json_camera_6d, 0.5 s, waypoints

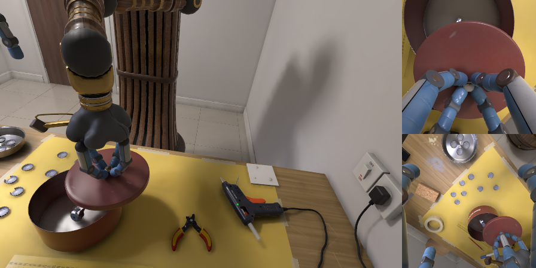R -502 -192 468, -13 80 58, 99 15 1, 195, tips 0 -110 179, 109 0 179, 0 109 179, -109 0 179. L -232 84 553, -12 80 58, -92 -31 24, 15, tips 0 17 178, 17 0 179, 0 -18 179, -18 0 179. Camera 559, 13 -81 -58
{"right": {"position": [-0.502, -0.192, 0.468], "rotation": [0.081, -0.574, 0.815, 0.989, 0.151, 0.008], "gripper": 0.195, "thumb": [0.000, -0.110, 0.179], "index": [0.109, 0.000, 0.179], "middle": [0.000, 0.109, 0.179], "ring": [-0.109, 0.000, 0.179]}, "left": {"position": [-0.232, 0.084, 0.553], "rotation": [-0.375, 0.509, -0.774, -0.919, -0.311, 0.241], "gripper": 0.015, "thumb": [0.000, 0.017, 0.178], "index": [0.017, 0.000, 0.179], "middle": [0.000, -0.018, 0.179], "ring": [-0.018, 0.000, 0.179]}}

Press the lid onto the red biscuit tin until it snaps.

{"right": {"position": [-0.502, -0.192, 0.468], "rotation": [0.081, -0.574, 0.815, 0.988, 0.151, 0.008], "gripper": 0.195, "thumb": [0.000, -0.110, 0.179], "index": [0.109, 0.000, 0.179], "middle": [0.000, 0.109, 0.179], "ring": [-0.109, 0.000, 0.179]}, "left": {"position": [-0.295, 0.106, 0.516], "rotation": [-0.375, 0.500, -0.781, -0.918, -0.315, 0.239], "gripper": 0.001, "thumb": [0.000, 0.005, 0.171], "index": [-0.004, 0.000, 0.167], "middle": [0.000, 0.003, 0.166], "ring": [0.003, 0.000, 0.167]}}
